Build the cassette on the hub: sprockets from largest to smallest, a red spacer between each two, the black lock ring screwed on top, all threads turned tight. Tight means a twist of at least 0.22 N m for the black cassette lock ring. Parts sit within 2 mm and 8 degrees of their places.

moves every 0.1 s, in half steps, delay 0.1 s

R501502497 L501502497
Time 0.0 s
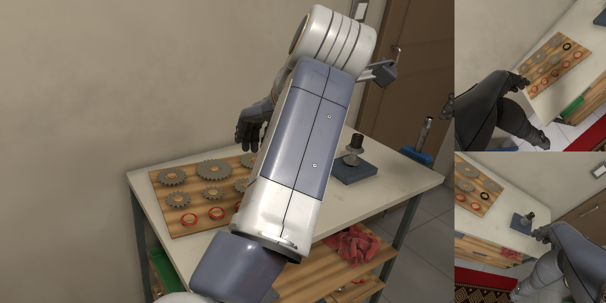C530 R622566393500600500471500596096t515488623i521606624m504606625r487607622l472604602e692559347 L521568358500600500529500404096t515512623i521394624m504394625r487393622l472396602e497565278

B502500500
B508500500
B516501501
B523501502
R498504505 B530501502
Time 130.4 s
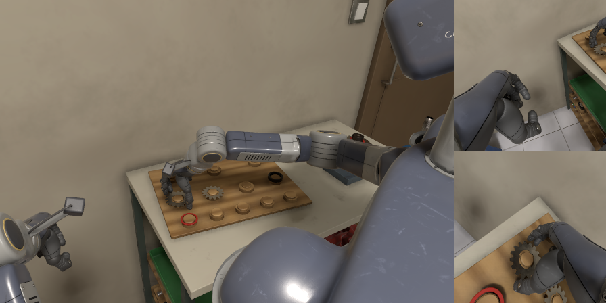C530 R471642427500600500429500571075t515501624i524591625m506592625r490540566l478539559e566602427 L428621356521594526554511416012t517472607i518435608m506456574r490460566l479461560e462627271

Rt500504500i500495500m500495500
Rt500503500i500495500m500495500
Rt501504500i500498500m500498500
Rt501510500i499497500m500498500r500500497l501500498
Rt501514499i499496500m500496499
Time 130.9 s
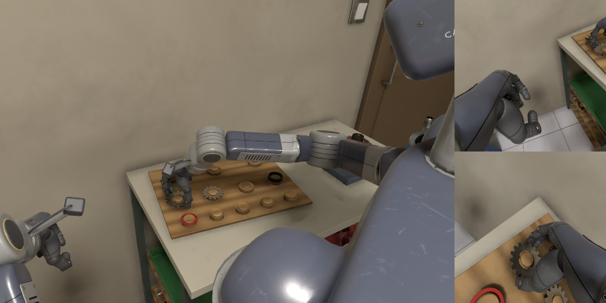C530 R471642427500600500429500571063t515507624i524585625m506585625r490540566l478539559e566602427 L428621356521594526554511416012t517472607i518435608m506456574r490460566l479461560e462627271

Ri499495500r500500497l501500497
Rt500514499i500492500m500493499r500500497
Rt500513499m500492499l501500498
Rr500500497l500500498
Rl500500498
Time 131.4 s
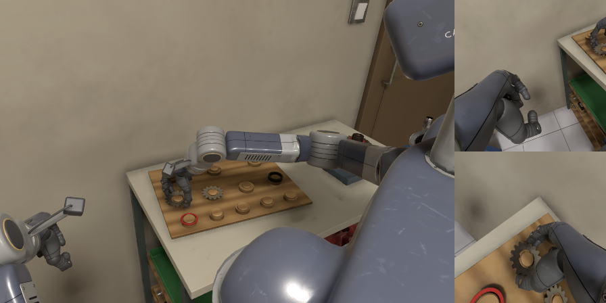C530 R471642427500600500429500571061t515510624i524586625m507586625r490540561l479540556e566602427 L428621356521594526554511416012t517472607i518435608m506456574r490460566l479461560e462627271

R503500501r500501497l500500498
R503494501
R504488500r500501498l500501498
R504478500
R507466501e499476507
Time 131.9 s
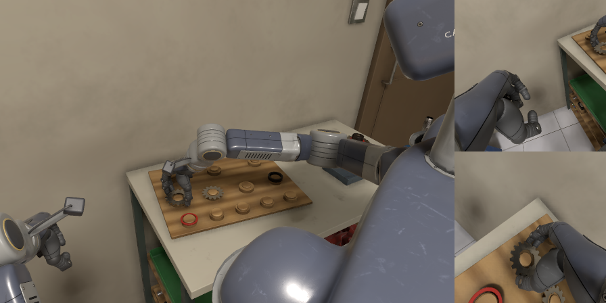C530 R471640427500600500429500571061t515509624i524585625m507586625r490541558l478540553e567601427 L428621356521594526554511416012t517472607i518435608m506456574r490460566l479461560e462627271

R518452505501502502500r500501499l500501499
R536444511501504502500
R564454523500510500500
R585468530499516498500r499501499e561490522
R596478534500520500500e571494519
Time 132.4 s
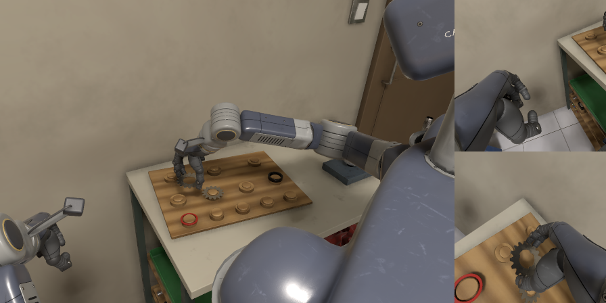C530 R482627431499600501434499575061t515509624i524585625m507586625r490542557l478541551e572596431 L428621356521594526554511416012t517472607i518435608m506456574r490460566l479461560e462627271

R598480533500522500500e573498514
R598482533499524498500e571498510
R598482533499524498500
R598482533500524500500
R598482533500524500500
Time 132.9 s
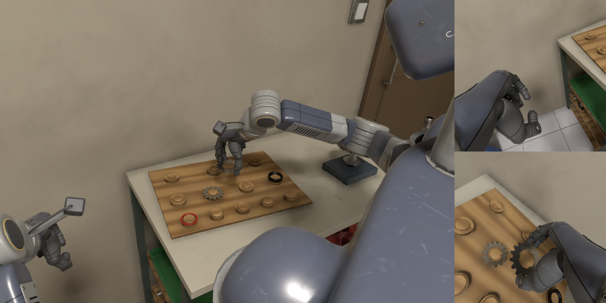C530 R508621440499600501451499587061t515509624i524585625m507586625r490542556l478541551e592596434 L428621356521594526554511416012t517472607i518435608m506456574r490460566l479461560e462627271

R599482535499524498500e568496494
R596480534499522498500e572488492
R596480534500522500500
R596480534500524500500
R598482533499524498500e568480481
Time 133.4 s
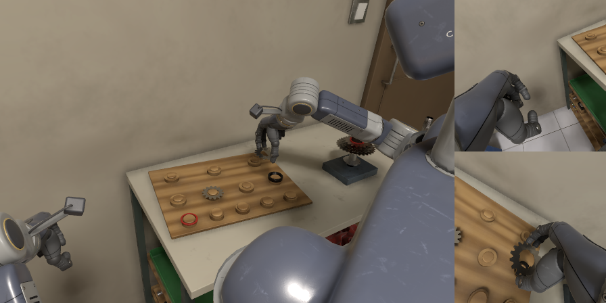C530 R535616450499600501472499596061t515509624i524585625m507586625r490542556l478541551e613596432 L428621356521594526554511416012t517472607i518435608m506456574r490460566l479461560e462627271

R597482531499524498500e580464477
R597482531500524500500e575470471
R596480534500524500500e570464466
R596480534500522500500e564468463
R595482532500522500500e555482462
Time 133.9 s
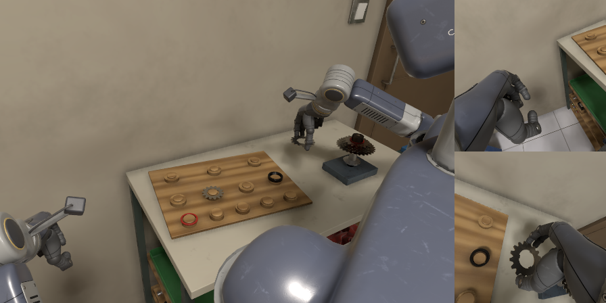C530 R562610459499600501495499600061t515509624i524585625m507586625r490542556l478541551e634590424 L428620356521594526554511416012t517472607i518435608m506456574r490460566l479461560e462627271

R595484532499524498500e545490465
R596484534501524497500e541494465
R598486533502524499500e538498464
R597492531500522500500e536500463
R590494530500518500500e530500466
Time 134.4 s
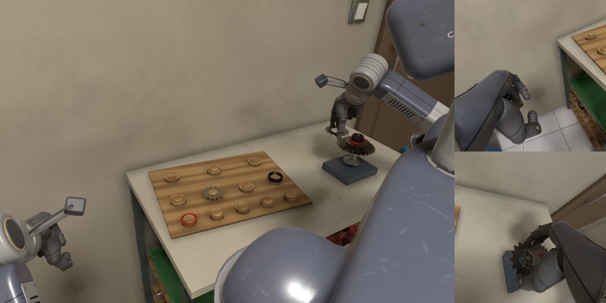C530 R588606468500600501517499599061t515509624i524585625m507586625r490542556l478541551e648588412 L428621356521594526554511416012t517472607i518435608m506456574r490460566l479461560e462627271

R582500527502514499500e527502467
R565512520502510499500e520510473
R546520513500506500500e507524483
R524526508e500528491
R507528501
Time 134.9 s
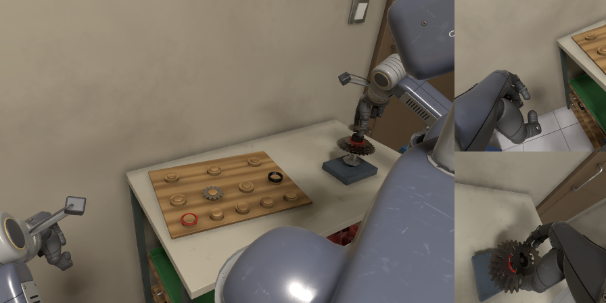C530 R606608475499600501527500596061t515509624i524585625m507586625r490542556l478541551e654591404 L428620356521594526554511416012t517472607i518435608m506456574r490460566l479461560e462627271

R501522497
R499514498
hold
hold
hold
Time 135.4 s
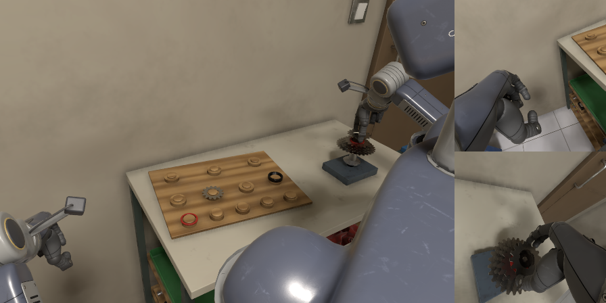C530 R607612475500600501527499596061t515509624i524585625m507586625r490542556l478541551e654595403 L428621356521594526554511416012t517472607i518435608m506456574r490460566l479461560e462627271

hold
hold
R498502496
hold
hold
R501500497
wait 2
R501502497
R502504499501502502500
hold
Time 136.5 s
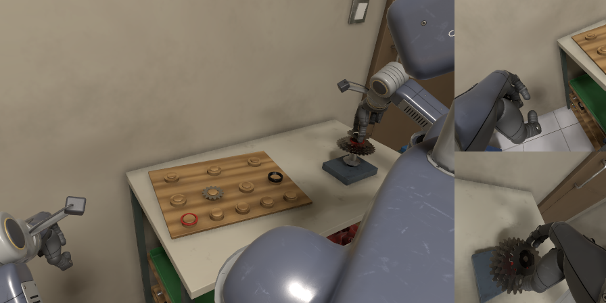C530 R606612475500600501527499596061t515509624i524585625m507586625r490542556l478541551e654595403 L428621356521594526554511416012t517472607i518435608m506456574r490460566l479461560e462627271

hold
R501500497
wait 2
R501502497
R499504498500498500500
R499504498
R501506497
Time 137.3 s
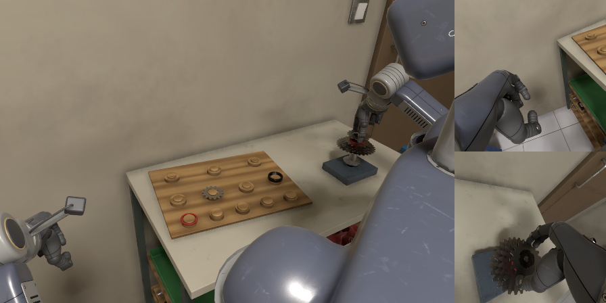C530 R606613475499600501527499596061t515509624i524585625m507586625r490542556l478541551e654596402 L428621356521594526554511416012t517472607i518435608m506456574r490460566l479461560e462627271

R501510497
R501512497
R501512497
R502510499t501510500i499495500m500495500
Rt500503500i500498500m500498500
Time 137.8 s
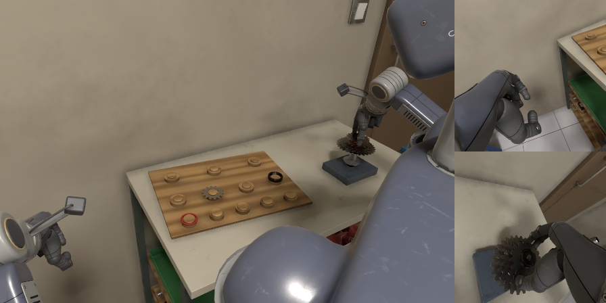C530 R606615475499600501527500596061t515509624i524585625m507586625r490542556l478541551e654598402 L428621356521594526554511416012t517472607i518435608m506456574r490460566l479461560e462627271

Rt500499500i500501500m500501500
Rt500498500i500502500m500502500
Rt500497500i500504500m500504500
Rt500496500i500504500m500505500
Rt500493500i500506500m500505500r500500503l500499501
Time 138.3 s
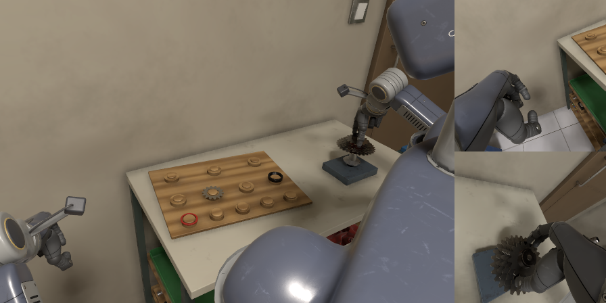C530 R606616475499600501527499596068t515506624i524589625m507589625r490542556l478541551e654598402 L428621356521594526554511416012t517472607i518435608m506456574r490460566l479461560e462627271

Rt500495500m500504500r500499504l501498505
Rr500500505l500499504
Rr500500504
Rr500500503l500500502
hold
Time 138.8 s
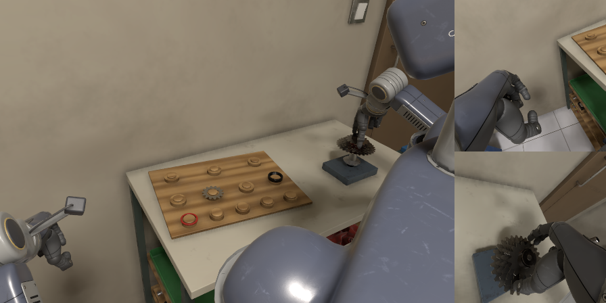C530 R606616475499600501527499596078t515500624i524593625m507593625r490542562l478540556e654598402 L428621356521594526554511416012t517472607i518435608m506456574r490460566l479461560e462627271

Rr500500502l501500502
Rr500500502l501500502
hold
R501500497r500499501
R501490497r500499501l500500501
R499474498t500504500i500496500m500496500r500499501l500499501
R496456495t500512500i500488500m500488500
R489446492e495458522
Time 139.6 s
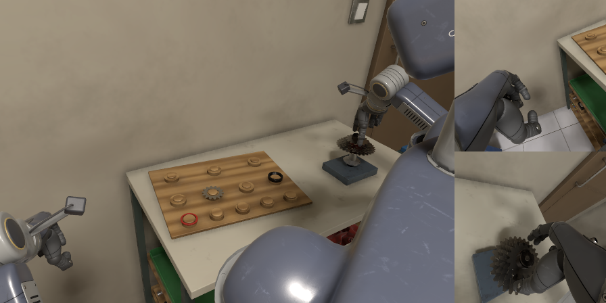C530 R606613475499600501527499596077t515501624i524593625m507593625r490541565l478539559e654597403 L428621356521594526554511416012t517472607i518435608m506456574r490460566l479461560e462627271

R471458481500498500500t500503500i499499500m500499500l501500500e494464520
R448478470500492500500t501508500i499497500m500497500r500500498l501501498e485478525
R429498459500488500500t500499500i500499500m500499500r500500501l501500500e480492527
R418510453500484500500t500504500i500495500m500495500r501500500e478494528
R412514451500482500500t500499500i500498500m500498500r500500501e483472526
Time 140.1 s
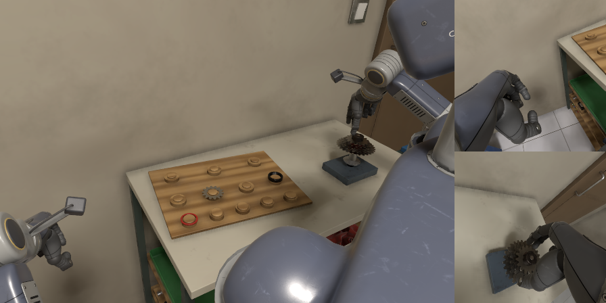C530 R595604469499600501522499598054t515513625i523583626m507583625r490540565l479539558e651590408 L428621356521594526554511416012t517472607i518435608m506456574r490460566l479461560e462627271

R413516448500480500500t500504500m500498500e478464528
R413518448500480500500t500500499m499500500e475464532
R412520451500480500500t500499500e467470538
R412522451500480500500t500498500e452482543
R412522451500480500500e445498546
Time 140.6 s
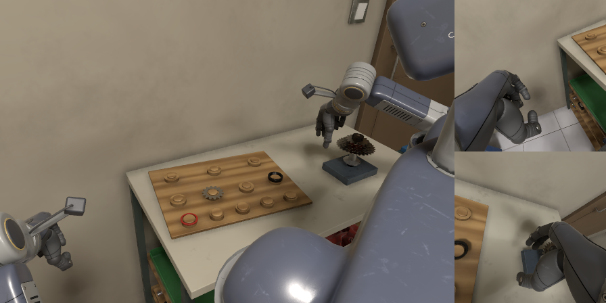C530 R571609455499600501503499600052t515514624i523581626m506581625r490540566l479539559e644582417 L428621356521594526554511416012t517472607i518435608m506456574r490460566l479461560e462628271

R414522450500480500500e436498546
R416522449498480501500m501500500e428498543
R414520450500480500500e422496542
R414520450501480502500e415498536
R414520450501480502500e415498532
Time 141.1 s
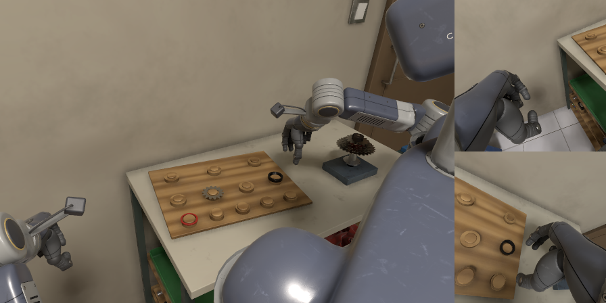C530 R546614442500600501484499599053t515512624i523581626m506581625r490540566l479539559e626582429 L428621356521594526554511416012t517472607i518435608m506456574r490460566l479461560e462627271

R414522450498480501500e415498527
R412522451500480500500
R413522453500480500500
R415520452500480500500e410500507
R416520449501480502500e415500503
